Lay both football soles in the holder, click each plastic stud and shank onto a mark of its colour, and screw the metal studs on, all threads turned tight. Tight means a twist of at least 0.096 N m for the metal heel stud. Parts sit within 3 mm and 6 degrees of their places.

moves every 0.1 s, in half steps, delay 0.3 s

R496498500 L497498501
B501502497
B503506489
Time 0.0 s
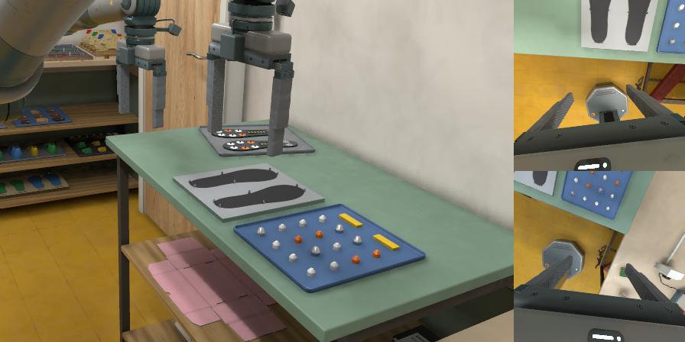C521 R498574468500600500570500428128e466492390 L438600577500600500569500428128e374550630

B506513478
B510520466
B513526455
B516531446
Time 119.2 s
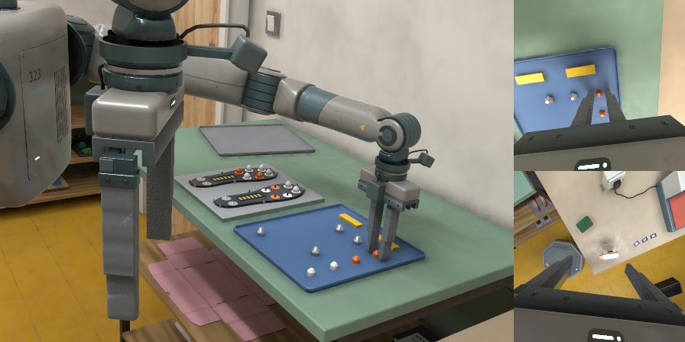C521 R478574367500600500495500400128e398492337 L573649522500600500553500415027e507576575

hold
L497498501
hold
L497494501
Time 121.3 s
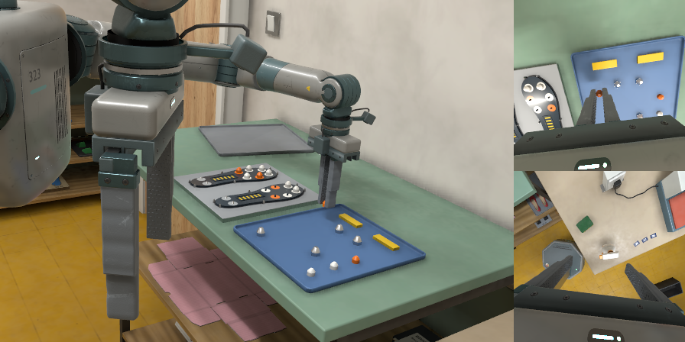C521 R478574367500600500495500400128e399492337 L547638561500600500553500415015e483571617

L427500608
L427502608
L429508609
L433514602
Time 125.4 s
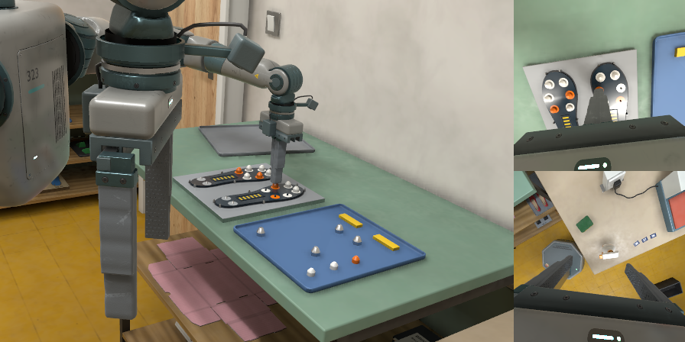C521 R477573367500600500495500400128e399492337 L521643601500600501553500415000e448567643

L497506501
hold
L498504499
hold
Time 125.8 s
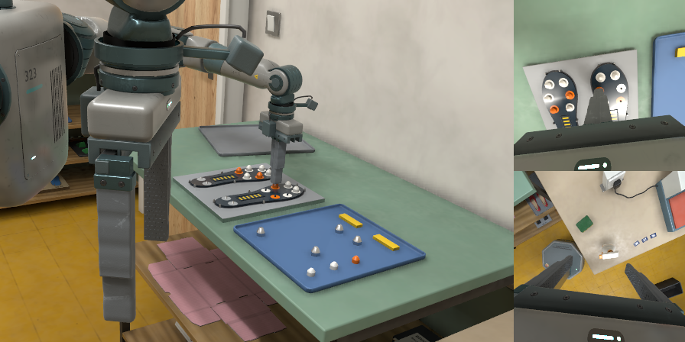C521 R477574366500600501495501400128e399492337 L521643601500600501553501415000e448567642

hold
hold
L498494499
L500482493e502488501
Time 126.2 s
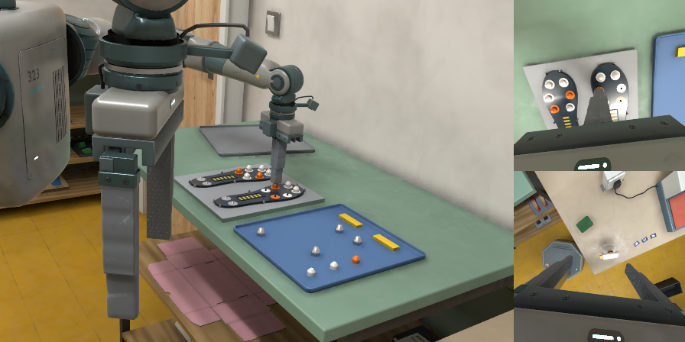C521 R478574367500600500495500400128e399492337 L521643601499600501553501415000e448567642

L510470459
L520464419
L530474387
L533486373500500500527
L534494372
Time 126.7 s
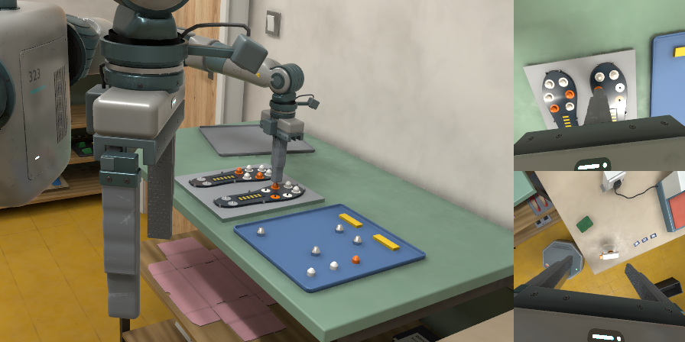C521 R478573367500600500495500400128e399492337 L522641600500600500553501415000e449566642

L535498370
L533498371
L533498371e592514424
L534498372
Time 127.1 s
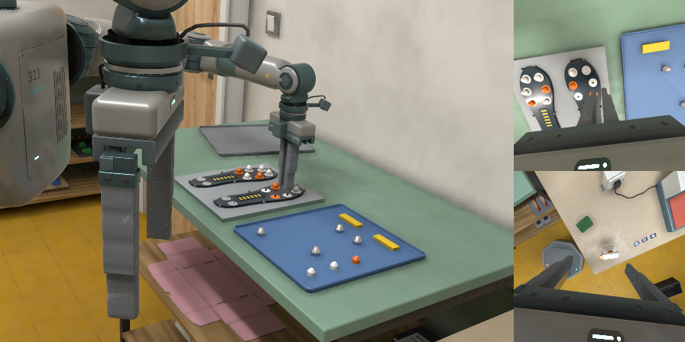C521 R478574367500600500495500400128e399492337 L527638581500600501553501415026e462568635

L534498372
L534498372
L534498372
L534498372
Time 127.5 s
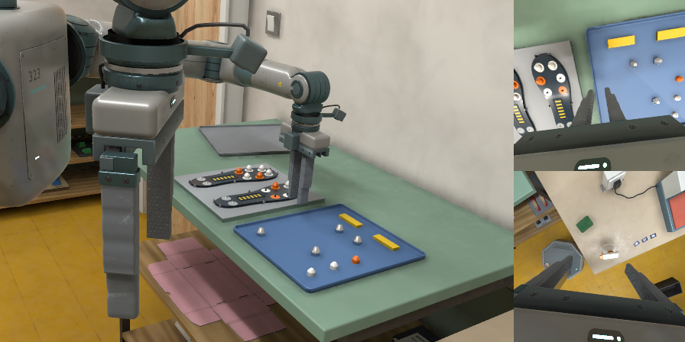C521 R478573367500600500495500400128e399492337 L533638560499600501553501415027e477571623

L533498373
L533500373
L533504373
L533518373
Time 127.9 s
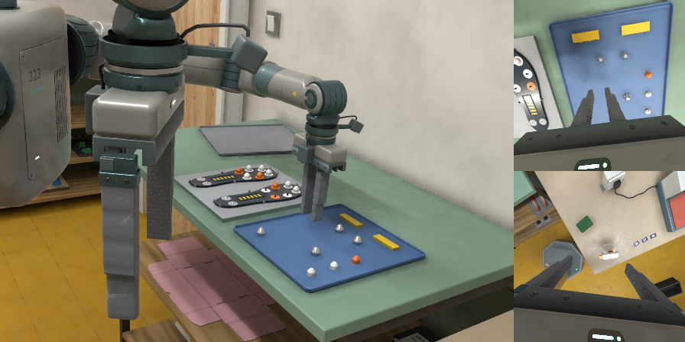C521 R478574367500600500495500400128e399492337 L539638538499600501553501415027e491573607

L532530379
L522528413
L511518453
hold
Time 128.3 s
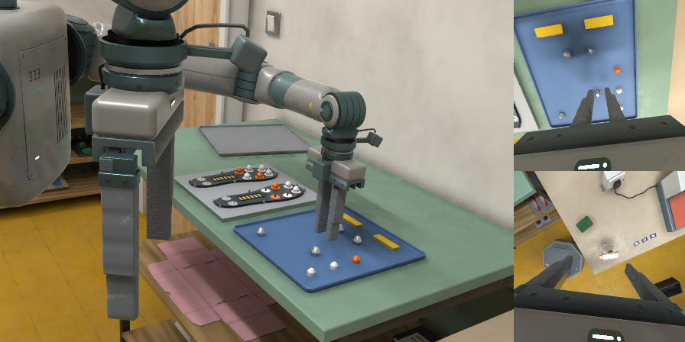C521 R478574367500600500495500400128e399492337 L545639517499600501553501415027e501575589

hold
hold
hold
hold
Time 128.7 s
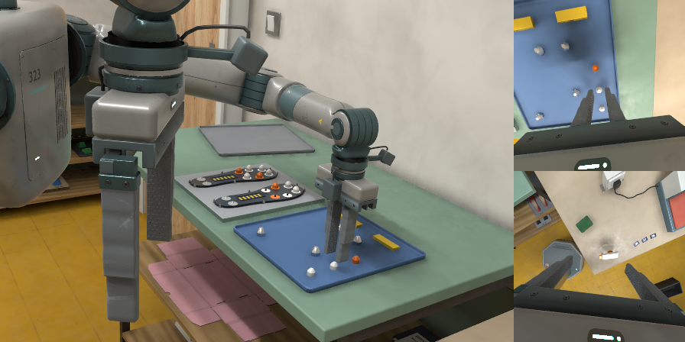C521 R478574367500600500495500400128e399492337 L548643506499600501553501415027e505577579

hold
L498498503
hold
hold
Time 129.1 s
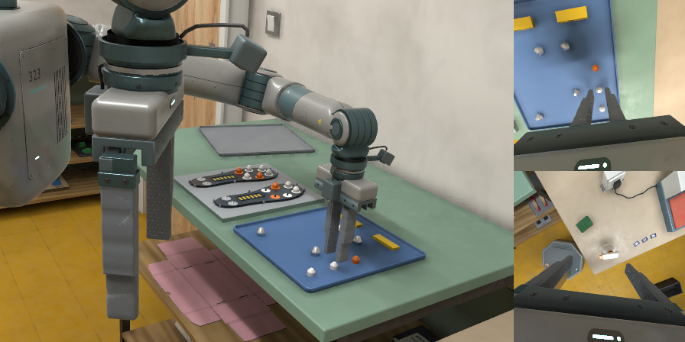C521 R478574367500600500495500400128e399492337 L548643506500600501553501415027e505577579

hold
L499498502
hold
hold
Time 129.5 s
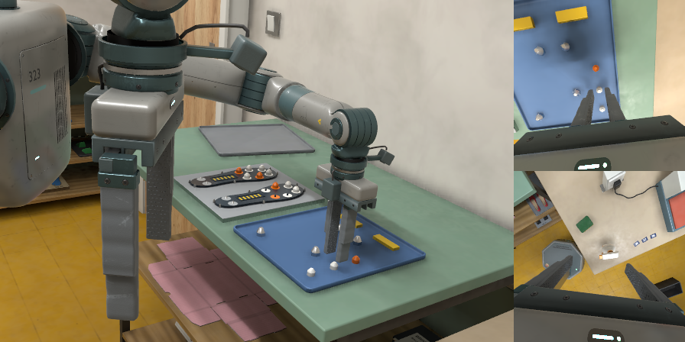C521 R478574367500600500495500400128e399492337 L548643506500600500553501415027e505577579

L499514502
L499528502
L498536503
L499528502
L499518502
hold
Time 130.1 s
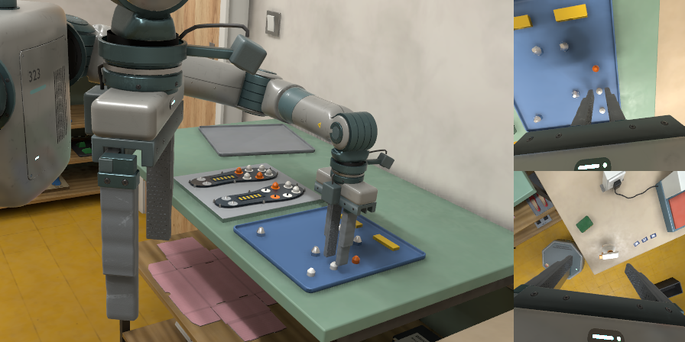C521 R478574367500600500495500400128e399492337 L548646506499600501553501415027e505578579

hold
hold
L496498502500500500473
hold
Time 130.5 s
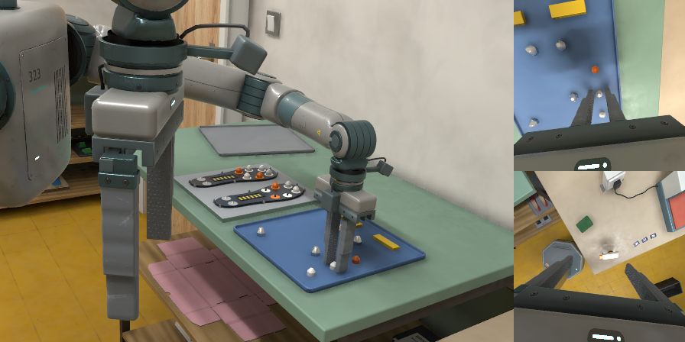C521 R478574367500600500495500400128e399492337 L549649506500600501553501415027e504580579

hold
hold
L499496502
L499494502
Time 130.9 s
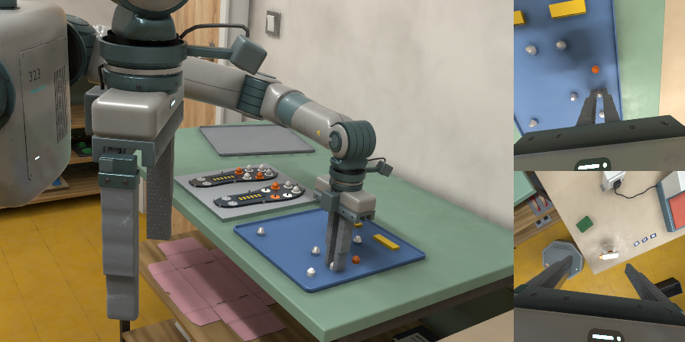C521 R478574367500600500495500400128e399492337 L548649506500600501553501415015e504580579

L499484502
L499468502
L493452524
L484440563
L476446600
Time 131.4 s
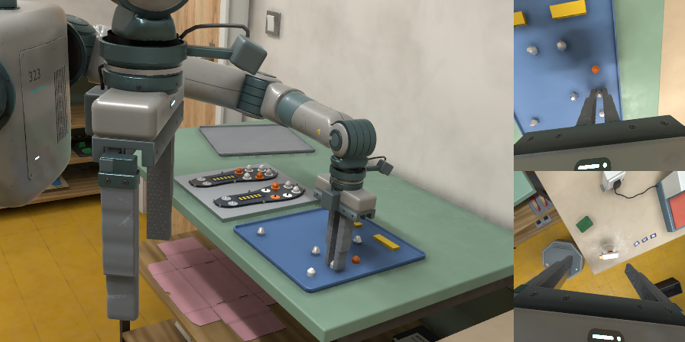C521 R478574367500600500495500400128e399492337 L548648506500600501553501415015e504580579

L470464622
L467482627
L468494628
L469498626
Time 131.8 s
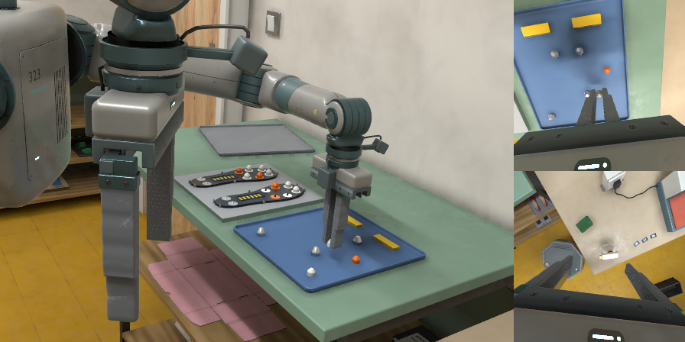C521 R478574367500600501495501400128e399492337 L546639516500600500553500415015e502576586

L468500628
L467498627
L468498628
L468498628
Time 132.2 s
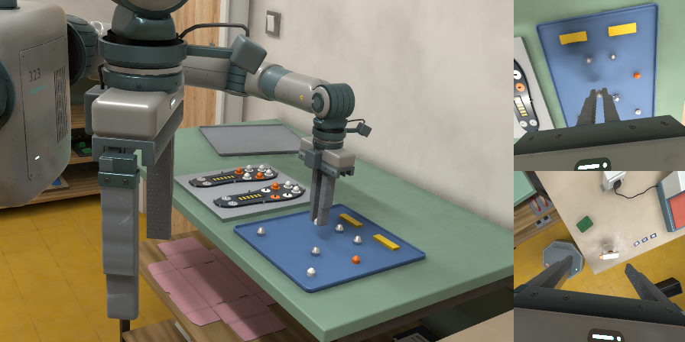C521 R478574367500600500495500400128e399492337 L541638537500600500553500415015e493574604

L468498628
L468500628
L467500627
L467504627
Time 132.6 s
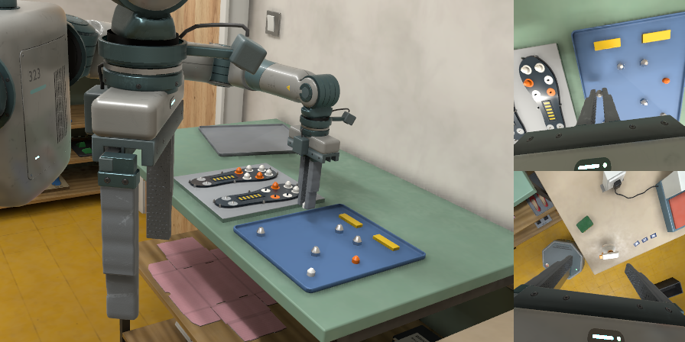C521 R478574367500600500495500400128e399492337 L536638558500600500553500415015e481572619

L469512626
L474514606
L484510567
hold
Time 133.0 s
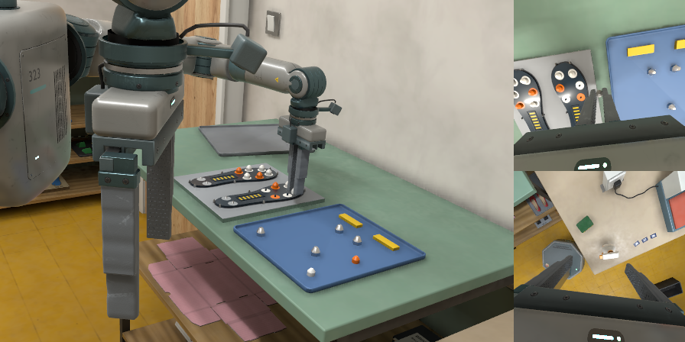C521 R478574367500600500495500400128e399492337 L531639578500600500553500415015e467570631

L496500507
hold
hold
L497498501
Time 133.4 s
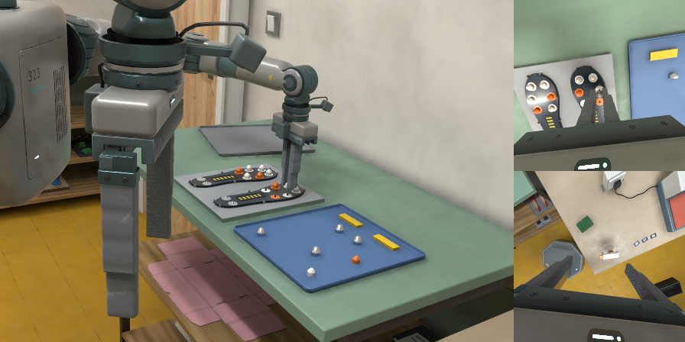C521 R477573367500600500495500400128e399492337 L529640589500600500553500415015e459569637

hold
L497504501
L498514499
L498522499
L500522500
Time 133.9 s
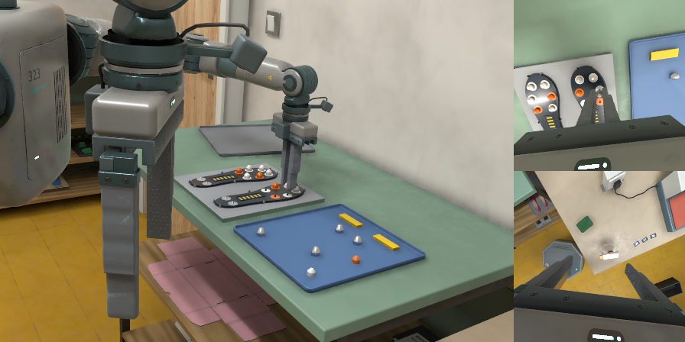C521 R478573367500600500495500400128e399492337 L529640589500600501553501415015e459569637

L500520500
L500516500
L497514501
L497508501
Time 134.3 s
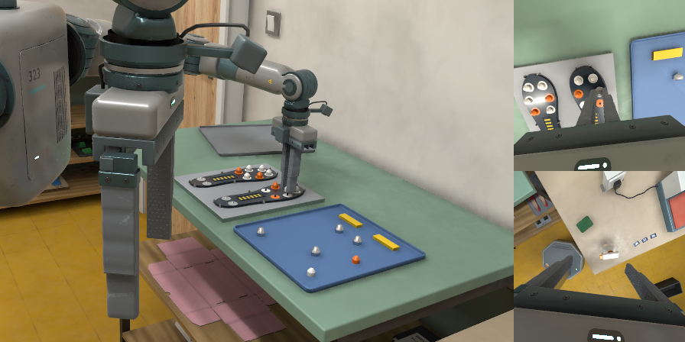C521 R478574367500600500495500400128e399492337 L529644589499600501553501415015e459570637

hold
hold
hold
L497504501500500500510
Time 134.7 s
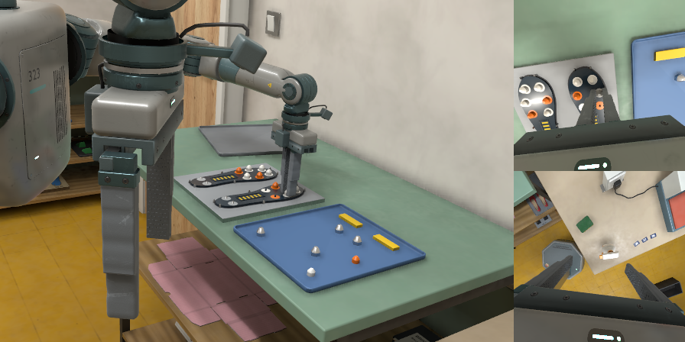C521 R477573367500600500495500400128e399492337 L529645589500600500553501415015e459570637

L497504501500500500506
hold
hold
L497488501
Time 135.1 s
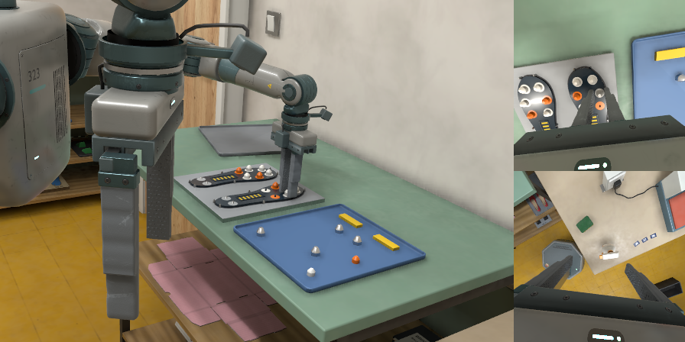C521 R478574367500600500495500400128e399492337 L529646589500600501553501415025e459571636

L497470501e501484503
L498464499
L498470499
L497484498500500500479
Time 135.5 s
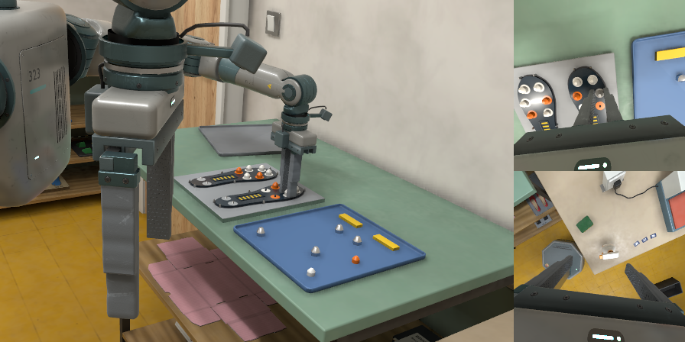C521 R478574367500600500495500400128e399492337 L529646589500600501553501415021e459571637

hold
L498500499
L500504500
L497512501
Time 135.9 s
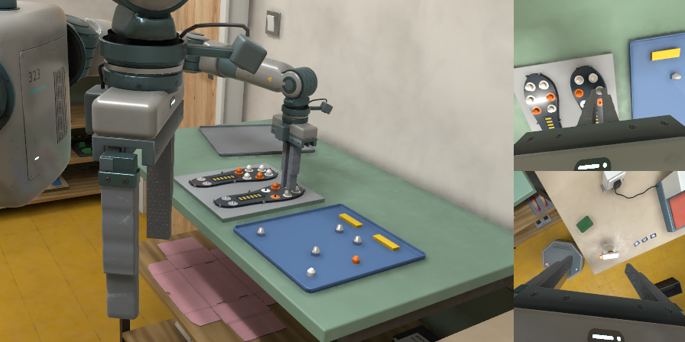C521 R478574367500600500495500400128e399492337 L528641589500600501553501415000e459568637

L497520501
L497526501
L497534501
L497538501
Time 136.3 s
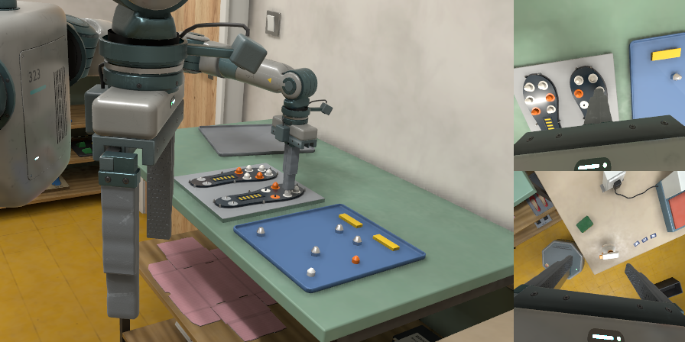C521 R478574367500600500495500400128e399492337 L529643589500600501553501415000e459568637

L497538501
L497530501
L497514501
L497506501
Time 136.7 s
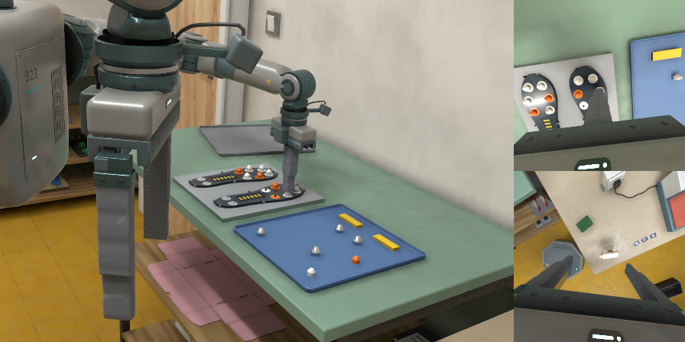C521 R477574367500600501495501400128e399492337 L529643589501600501553500415000e458569637

L497504501
hold
hold
hold
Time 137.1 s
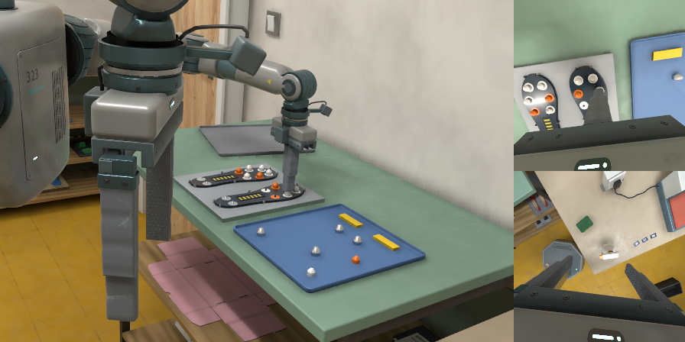C521 R478574367500600500495500400128e399492337 L529643589500600501553501415000e459569637

hold
L499494502
L500482493
L502470457
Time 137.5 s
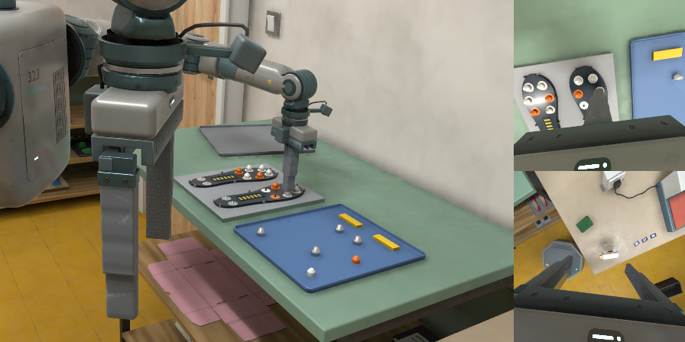C521 R477573367500600500495500400128e399492337 L529643589500600501553501415000e459569637

L505464413
L507474379
L508486365500502500527
L508494361e584514433
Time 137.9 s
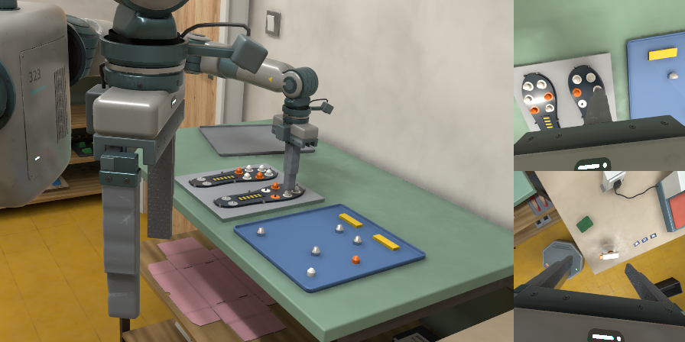C521 R478573367500600500495500400128e399492337 L529641586500600500553500415000e459569636

L508496361e585510427
L507498362e584512422
L507498362
L509498363
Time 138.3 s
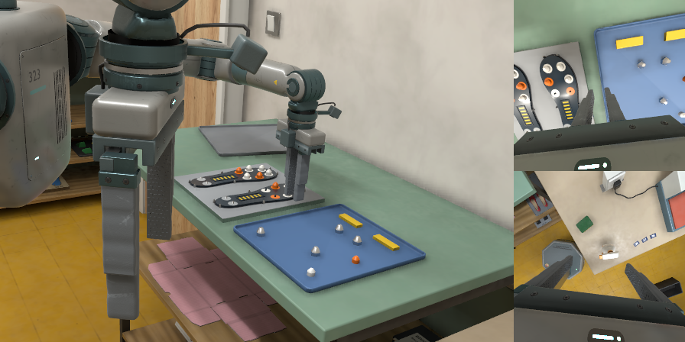C521 R478574367500600500495500400128e399492337 L531638564500600501553501415027e471571628

L510498362
L509500363
L509500363
L507500362
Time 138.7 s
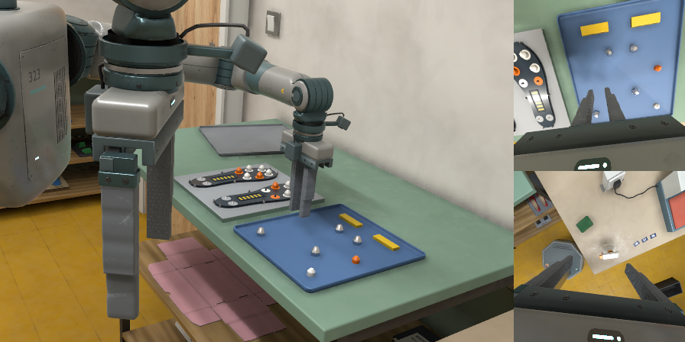C521 R478574367500600500495500400128e399492337 L533638542500600501553501415027e485573615

L507502362
L507518362
L509530371
L506530408
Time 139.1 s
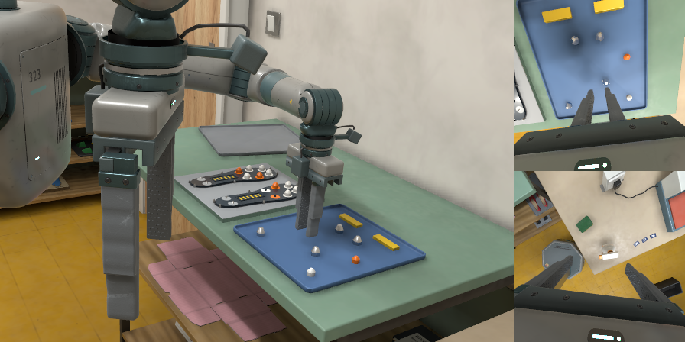C521 R478574367500600500495500400128e399492337 L534638519500600501553501415027e497575598

hold
L499504486
hold
L497498501
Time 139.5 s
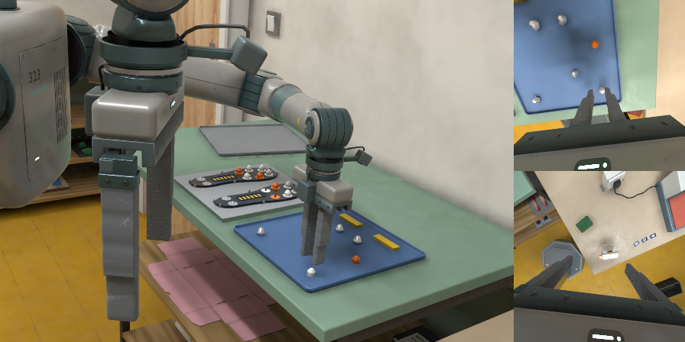C521 R478574366500600500495500400128e399492337 L536642500499600501552501415027e505578579

hold
L499508502
L499522502
L500532504
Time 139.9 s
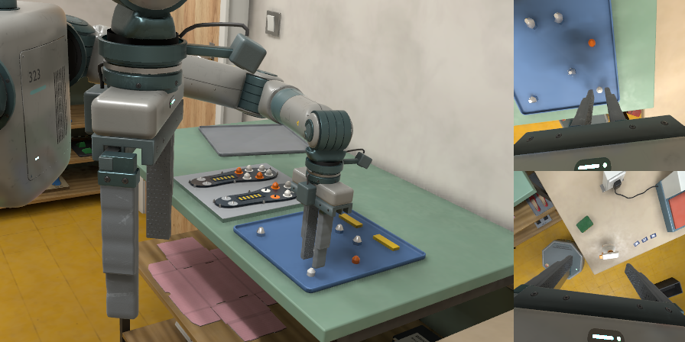C521 R477573367500600500495500400128e399492337 L536643499500600501553501415027e505579577

L498532503
L498524503
hold
L499504502
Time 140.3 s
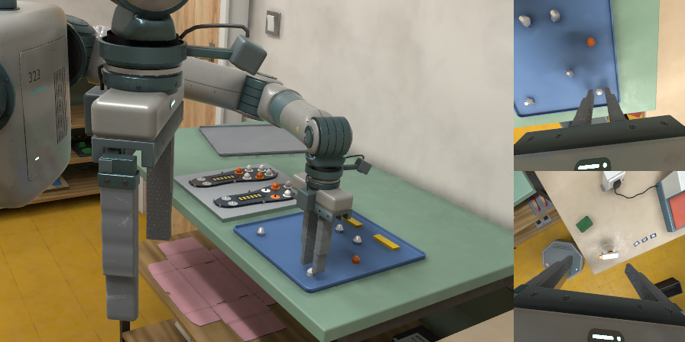C521 R478574367500600500495500400128e399492337 L536646499500600501552501415027e505580577

hold
L499500502500498500473
hold
hold
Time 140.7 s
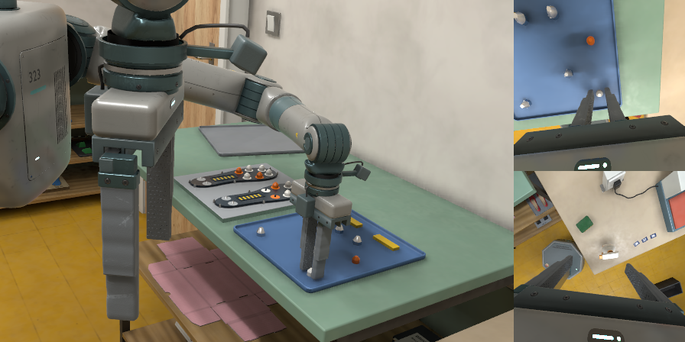C521 R478574367500600500495500400128e399492337 L536649499500600501552501415027e504582577

hold
L499498502
L499496502
L499490502
L497476501
L495458509
L489444542
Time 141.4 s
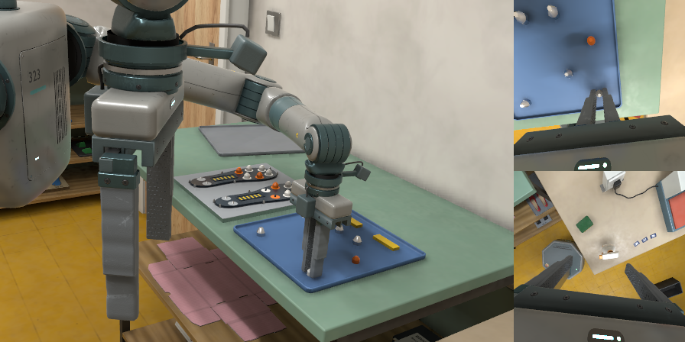C521 R478574367500600500495500400128e399492337 L536649499500600501553501415015e504582577

L481440584
L473456616
L469474631
L468490632
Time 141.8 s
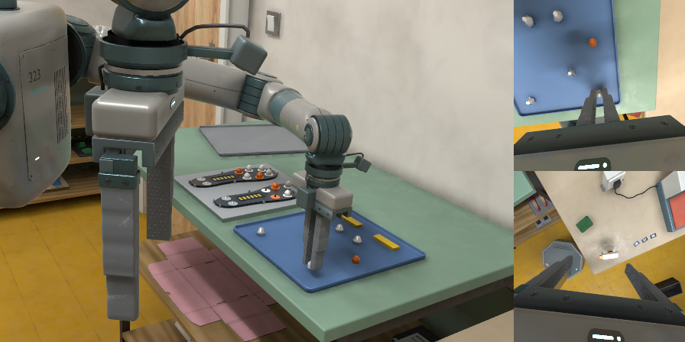C521 R478574367500600500495500400128e399492337 L536644500500600501553501415015e504579579

L469496631
L469498631
L469500631
L470500633
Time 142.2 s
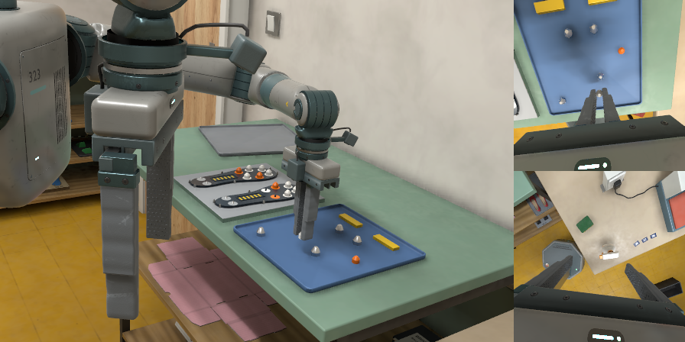C521 R477573367500600500495500400128e399492337 L532638520500600500553500415015e497576597

L470500633
L470498633
L469498631
L469498631
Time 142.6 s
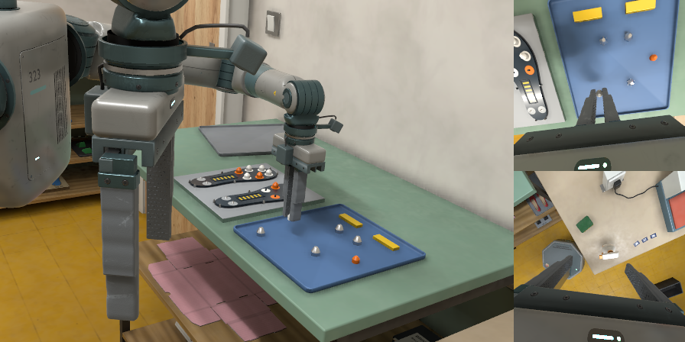C521 R478574367500600501495501400128e399493337 L527638541500600500553500415015e485574615

L469498631
L469500631
L469502631e406470561
L469508631
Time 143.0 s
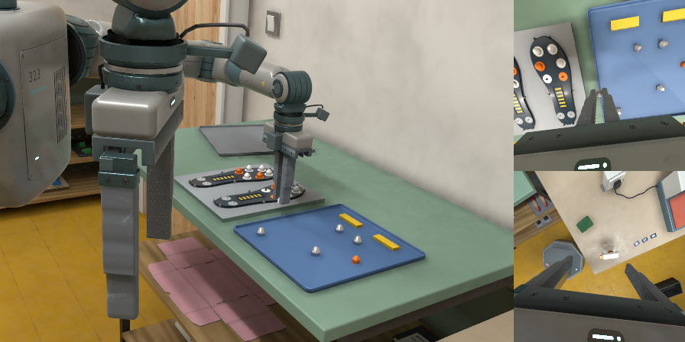C521 R478574367500600500495500400128e399492337 L522638562500600500553500415015e470571629

L470514624
L479512590
hold
hold
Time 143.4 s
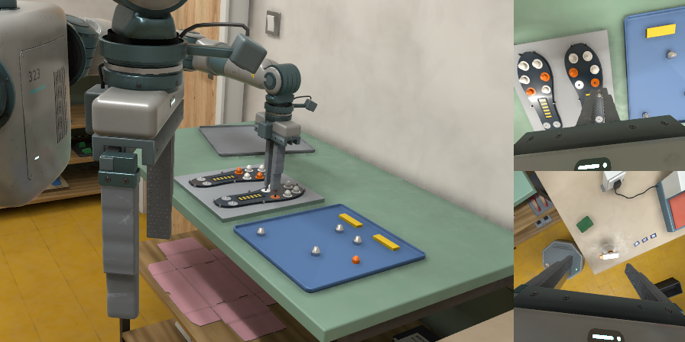C521 R478573367500600500495500400128e399492337 L517639584500600500553500415015e454567640

hold
hold
hold
hold
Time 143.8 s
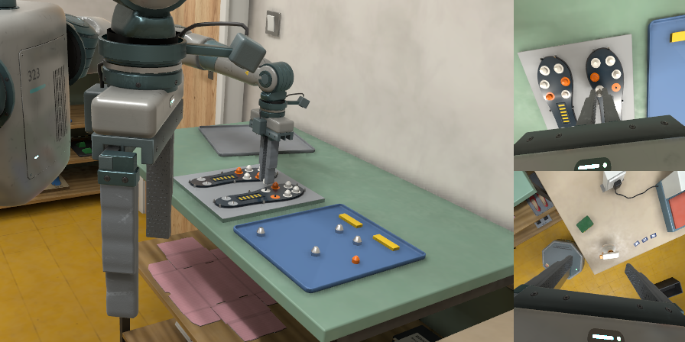C521 R477573367500600500495500400128e399492337 L515640595500600500553500415015e446565644

hold
hold
hold
L498510499
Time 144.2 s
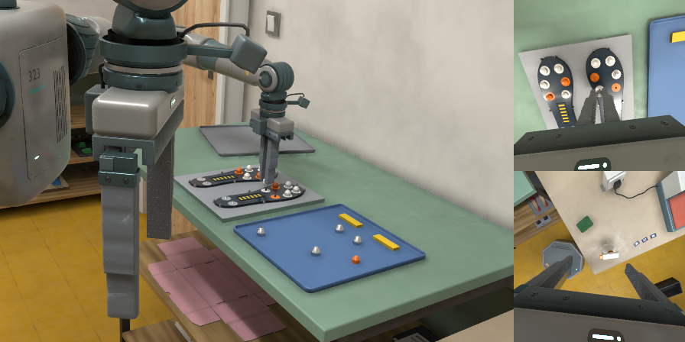C521 R478573367500600500495500400128e399492337 L515640595500600501553501415015e446565644

L498520499
L498524499
L498522499
L498518499
L496516500
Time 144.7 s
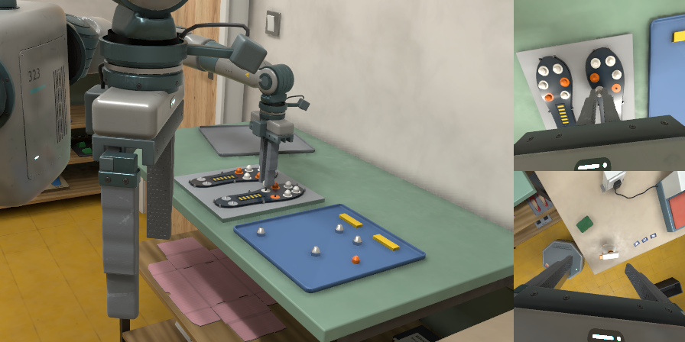C521 R478574367500600500495500400128e399492337 L515642595499600501553501415015e446565643

L497510501
hold
L497506501
hold
